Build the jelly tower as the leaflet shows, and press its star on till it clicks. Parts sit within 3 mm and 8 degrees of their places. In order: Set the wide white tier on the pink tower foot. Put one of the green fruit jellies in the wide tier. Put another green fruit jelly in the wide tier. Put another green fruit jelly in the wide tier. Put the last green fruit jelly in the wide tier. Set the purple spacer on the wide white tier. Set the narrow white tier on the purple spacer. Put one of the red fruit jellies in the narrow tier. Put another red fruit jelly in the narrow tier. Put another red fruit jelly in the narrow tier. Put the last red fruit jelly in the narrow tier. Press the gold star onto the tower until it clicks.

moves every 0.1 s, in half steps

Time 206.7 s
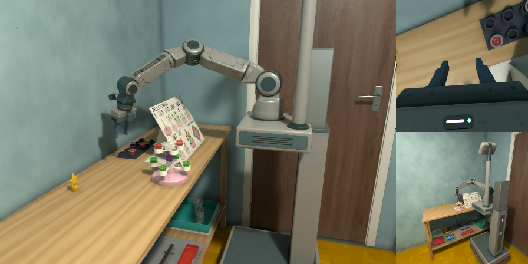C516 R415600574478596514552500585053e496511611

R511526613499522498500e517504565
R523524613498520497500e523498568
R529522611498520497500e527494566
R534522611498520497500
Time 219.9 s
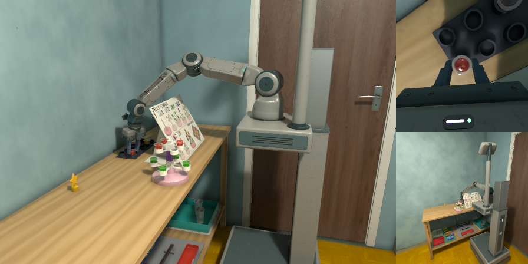C516 R420628600484598513564500577038e496525625

hold
hold
hold
R500472496
R496444486e506470499
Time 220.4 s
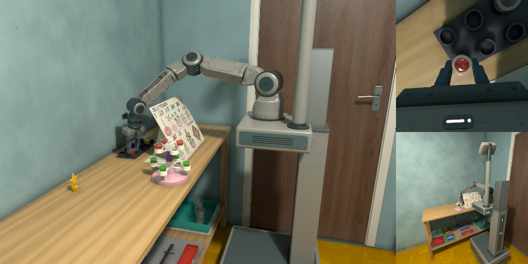C516 R420625599484598513564500577038e497524625

R487420461500498500500e503462482
R482420433500496500500e495470465
R477422413500494500500e488478451
R478428408500492500500
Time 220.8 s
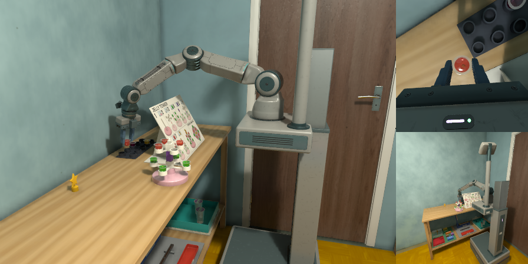C516 R417609586484598513562500579038e496517619

R490432405500492500500
R508434403500492500500
R535440408500492500500
R556446416500490500500
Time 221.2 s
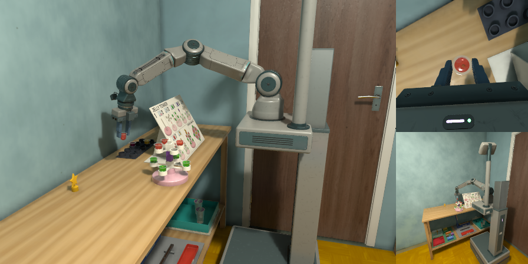C516 R419598568483598512557500582038e496510609

R577456426500492500500e522442486
R590462432500492500500e525444494
R595466436499492498500
R598468437499492498500
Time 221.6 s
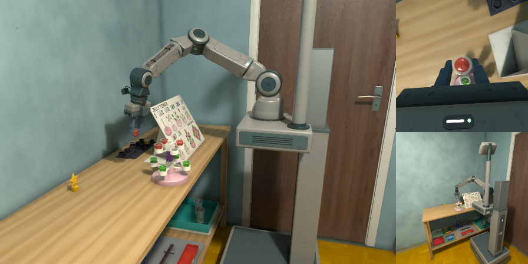C516 R438589553482598511552500586038e501498607

R599470439499492498500
R599468439500492500500
R599468439499492498500e527456479
R598468437501492497500e526462477
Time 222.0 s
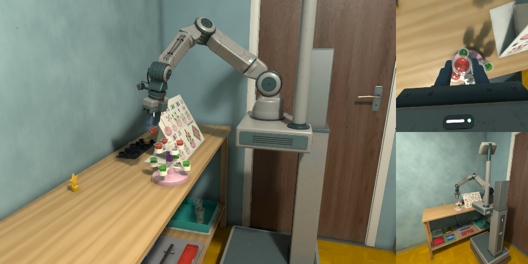C516 R458583540481598510546500589038e507487603

R596470438501492497500e525464473
R596476438500492500500e525466468
R592504443500492500500
R580534450499492498500
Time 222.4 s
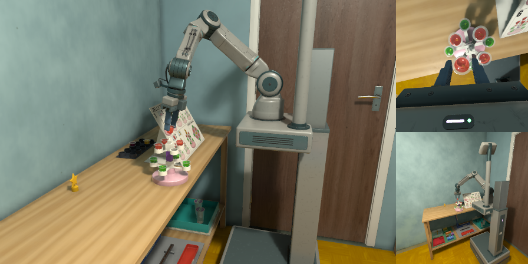C516 R477581528480598509541500591038e512481596

R551556468501492497500
R524558485
R506538499
hold
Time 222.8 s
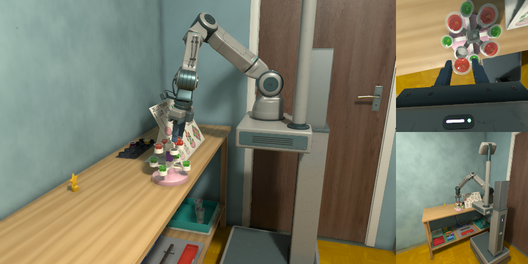C516 R481590525481598509539499592038e509484591

R500500500
hold
hold
R489516505
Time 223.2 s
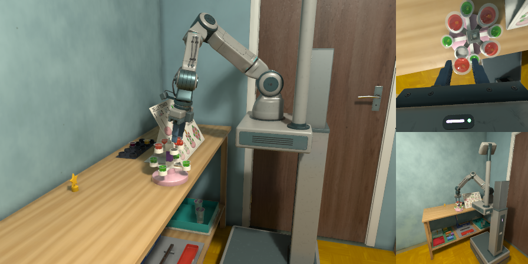C516 R481590525481598509539500592038e509484591

R479534508
R481544507
R489540502e479528497
R497524499
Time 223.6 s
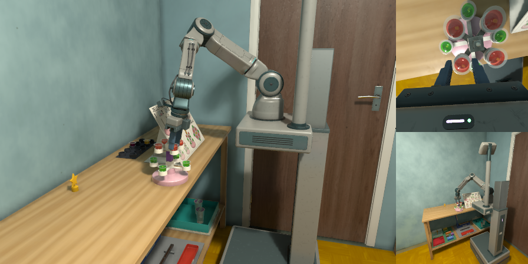C516 R478598526481598509539499592038e505489590

R500510500
hold
hold
hold
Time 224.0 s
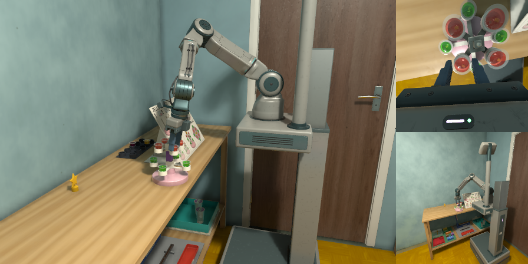C516 R478599526481598509539500592038e505490590

R500500500500500500514
hold
hold
hold
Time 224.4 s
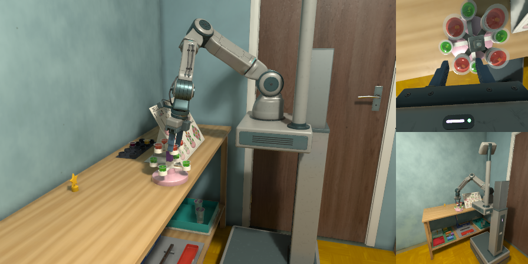C516 R478599526481598509539500592052e505490590

hold
hold
hold
hold
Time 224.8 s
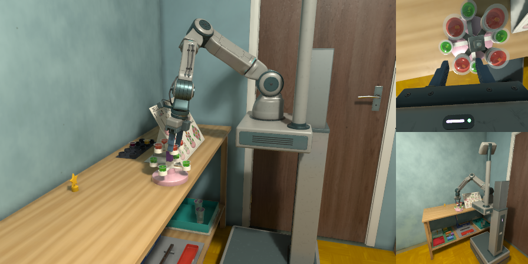C516 R478599526481598509539500592052e505490590

R499474510
R499448524500502500500
R496432554502516503500
R496436580504530507500
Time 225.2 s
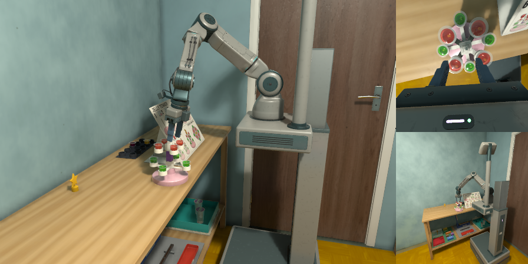C516 R477589533480597511545499589052e509484594

R494438593506538510500
R495440598506538510500e563442541
R495440598508540509500e563448536
R495440598508540509500e566452530
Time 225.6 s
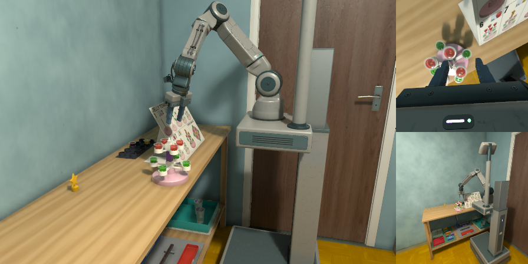C516 R477577553477595521568500574052e522471603

R495438598510540508500
R496438599510540508500
R496440599511540507500
R497442594511538507500
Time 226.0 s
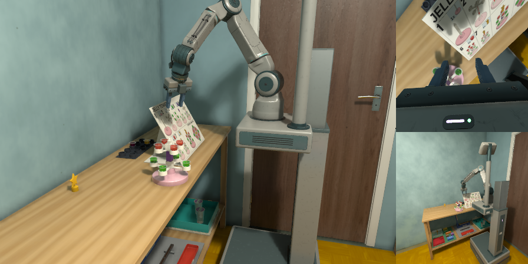C516 R476566570479593532583500555052e536462606

R497450579510532505500
R499462562508524505500
R499478536506514501500
hold
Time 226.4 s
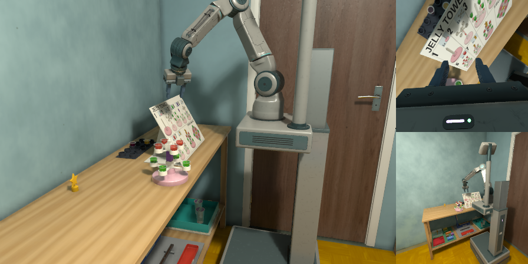C516 R476558583483590540592500539052e544458606

hold
hold
hold
B500500502
B499500507
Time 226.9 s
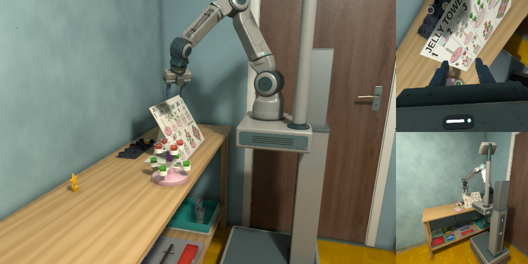C516 R476558583483590540592500539052e544458606

B497500514
B495500523
B494500530
B493500538
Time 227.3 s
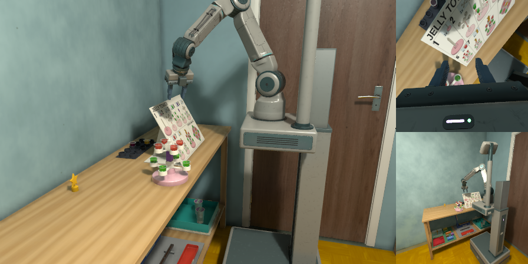C516 R478558574480590539589500545052e544458603

B492500544
R501500497 B490500551
B489499557
B488499563
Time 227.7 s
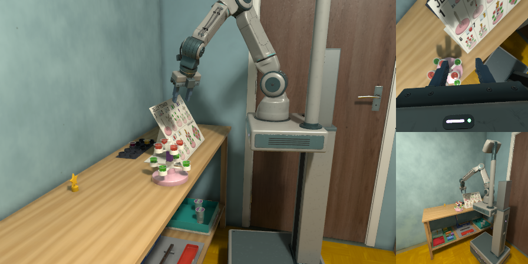C516 R485558556475590536582500558052e546459594

B487499568
B486499572
B485499577
B485499582
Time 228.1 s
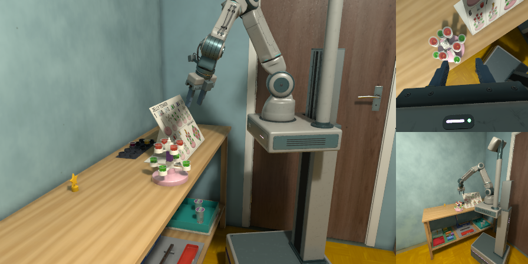C516 R500558532468590530568500573052e551459583

B484499585
B483498588
B483498589
R502500500 B483498591
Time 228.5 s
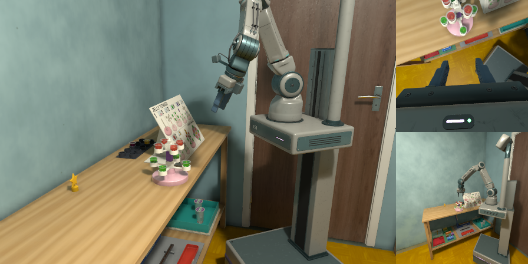C516 R523558508462590521548500588052e560459570

B483498590
R500500500 B482498590
B482498589
B483498588
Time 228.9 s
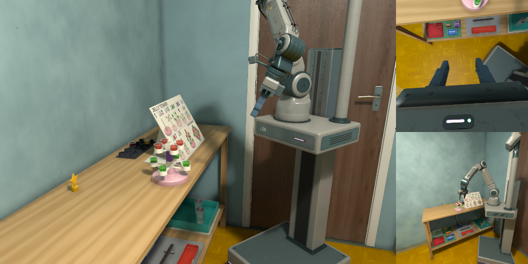C516 R553558491458590511524500597052e573459560

B484498586
B484498583
B484498579
B485498575
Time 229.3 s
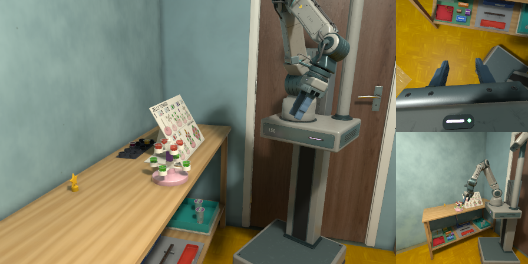C516 R583558482456590501501500600052e586459553

B487498571
R497500500 B488499566
B489499561
B489499555
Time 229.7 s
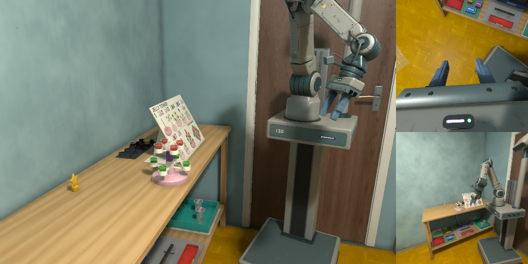C516 R607558480457590493482500598052e598458551

B490499550
B492499543
B494499535
R497500500 B495499528
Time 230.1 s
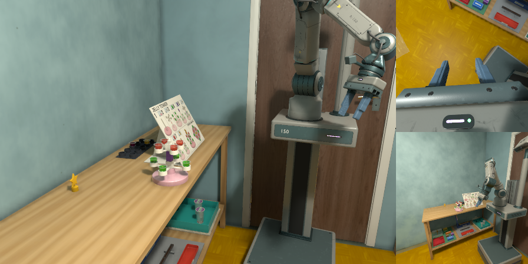C516 R622558481458590488471500596052e606458550

R497500500 B496499521
B498499514
R497500500
B504499502
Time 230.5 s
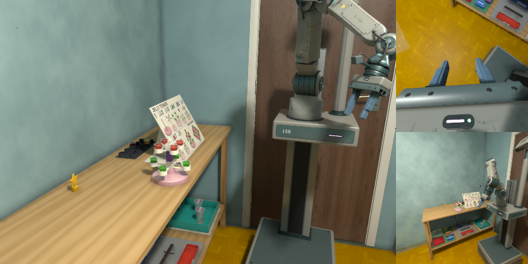C516 R626558481458590486468500595052e609458551

B510499502
B518499505
B526499509
B534500513
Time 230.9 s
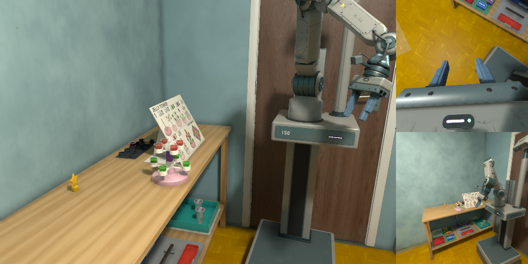C516 R623557474458590486469500595052e606458545

B541500517
B547501519
B553501519
B559502520
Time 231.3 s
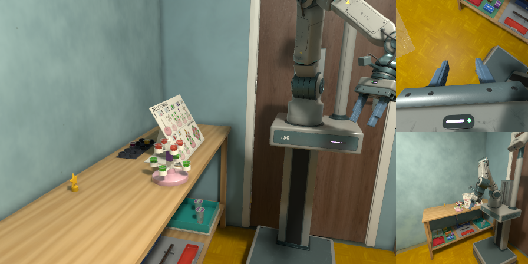C516 R620557455459590485466500594052e601458527

B564502519
B568502519
B571502518
B574503518
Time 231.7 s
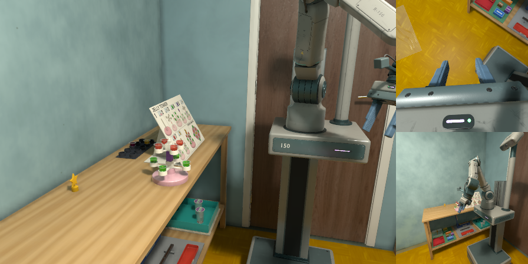C516 R616558429460590483461500592052e594458501

B576503518
B578503516
B578503514
B577502514
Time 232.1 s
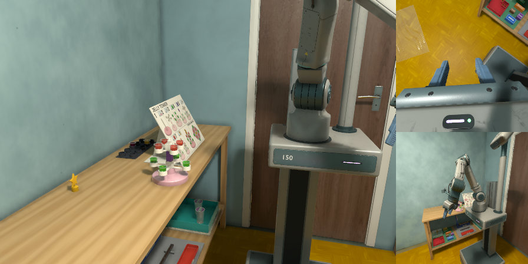C516 R614558403460590481457500590052e588458470

B575502513
B574502512
B571502513
B567502511
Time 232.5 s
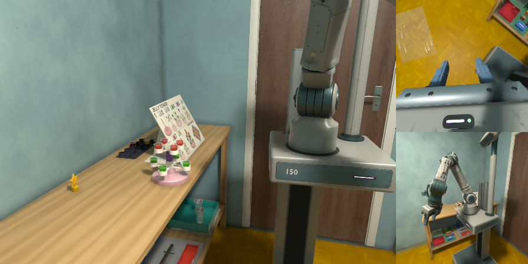C516 R612558370461590480453500588052e584458440

B563502510
B558501509
B552501507
B546501506
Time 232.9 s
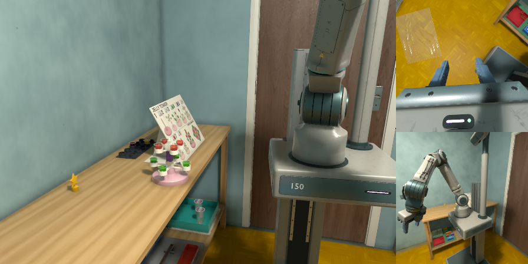C516 R611558348462590479451500587052e580458416

B539501507
B532501505
B525501503
B518501502
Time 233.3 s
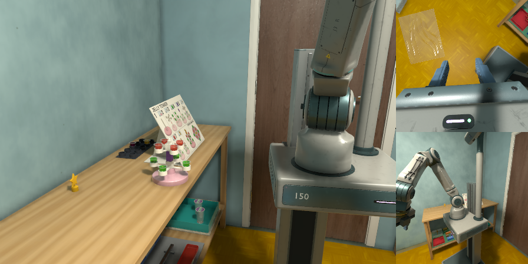C516 R611558336462590478449500586052e579458402

B509501500
B503501499
B501501495
B503501489
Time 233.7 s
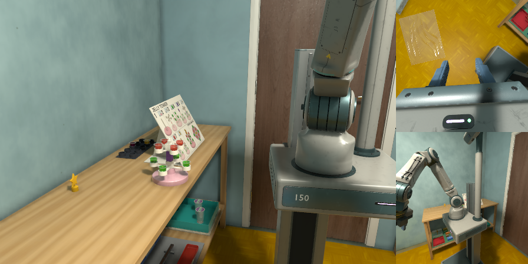C516 R610557335462590478450500586052e578458399

B505501480
B506501472
B508501464
R498500501 B509500457
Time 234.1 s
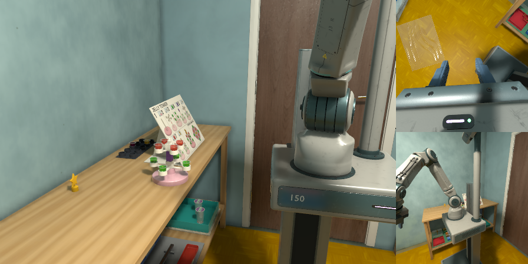C516 R601558332461590481456500590052e574458398

B511500450
B512500443
B514500437
B515500430
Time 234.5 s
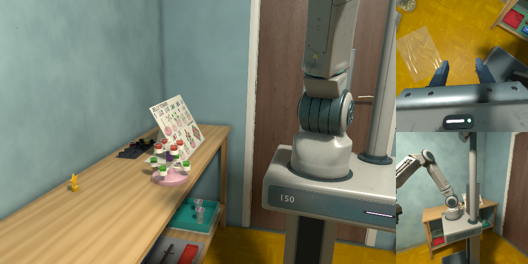C516 R582558327458590486469500595052e565458397

R497500500 B516499424
B517499419
B518499415
B519499412
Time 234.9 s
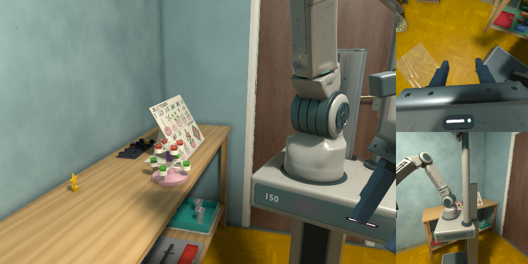C516 R551558325456590496491500600052e552458397

B520499407
B520498404
B521498402
B521498402
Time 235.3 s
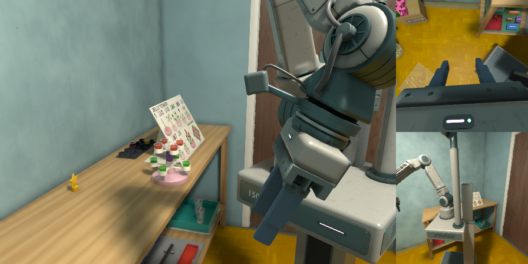C516 R518558332457590507516500599052e537458400

B521498403
B521498401
R499500502 B521498402
B521498404
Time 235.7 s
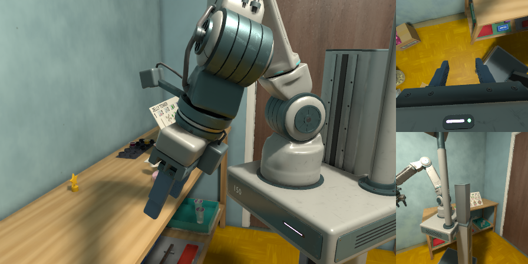C516 R486558346460590518541500591052e522458408

B520498406
B520498409
B519498412
B519498416
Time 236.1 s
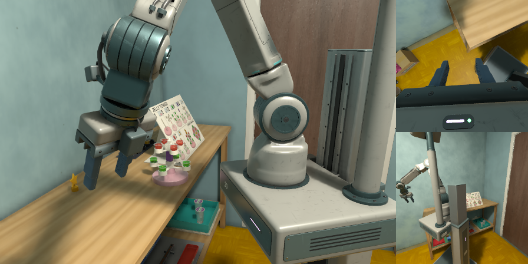C516 R461558368466590527562500579052e511458419

B518498421
B517498426
B515498431
B514498437
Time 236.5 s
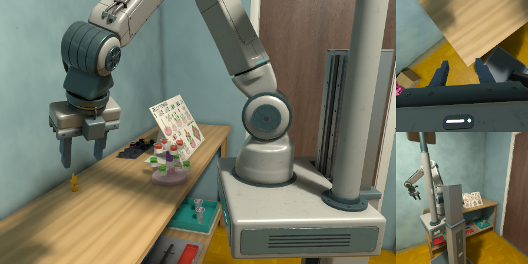C516 R445558387471590533575500566052e503458430

B513498444
R501500498 B511499451
B510499458
B508499464
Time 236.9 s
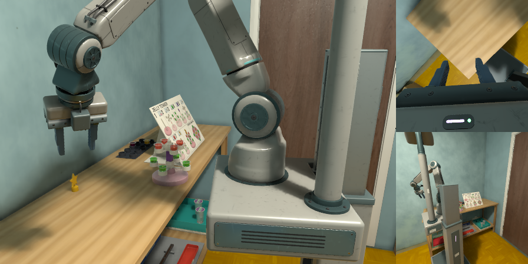C516 R435558406477590537584500554052e499458438

R500498500 B507499471
B505499478
B504499486
R501500497 B502499493
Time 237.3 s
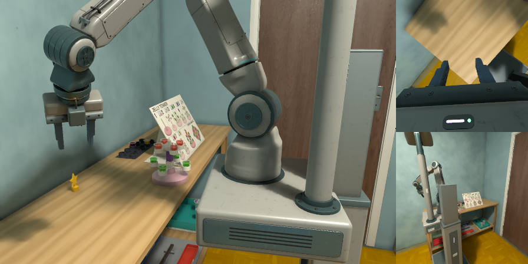C516 R432558413479590538587500548052e497458442

hold
hold
hold
hold
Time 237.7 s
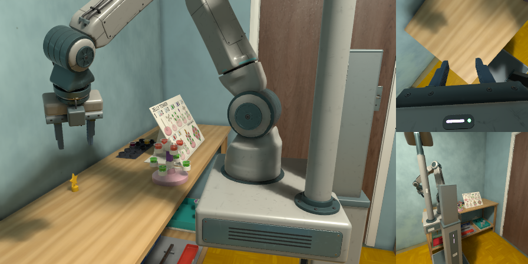C516 R432558413479590538588500548052e497458443

R489512523500504500500 B500500500
R477526549497508499500
R463540576496514497500
R456544588496516497500
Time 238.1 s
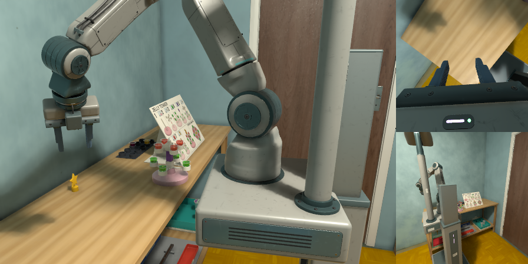C516 R427563423483591538591499542052e494460446

R453548592497518499500
R454550593496518500500
R455550595496516500500
R454550598496516500500e464542553
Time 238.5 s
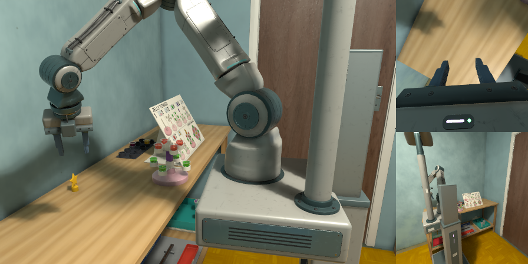C516 R417573443488592537595500531052e487467455

R452550594497516499500e462546554
R452550594497518499500
R454550593496518500500
R454550593496518500500
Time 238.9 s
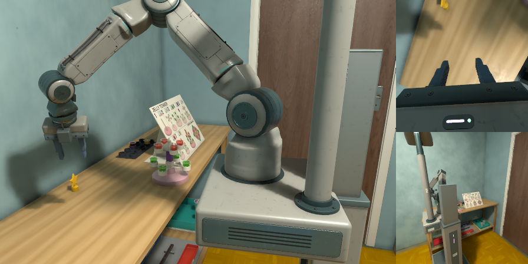C516 R408584462494593536598500519052e479477465

R452548594496516500500
R452548594498516501500
R452550594496518502500
R452550594496518502500e470572543
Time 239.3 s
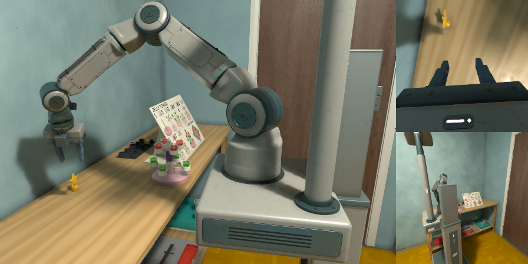C516 R398594481498594533600500506052e472489474

R452550594496516500500e472578543
R452548594496516502500e471580536
R453548592496516502500e469584528
R453546587498516501500e470586521
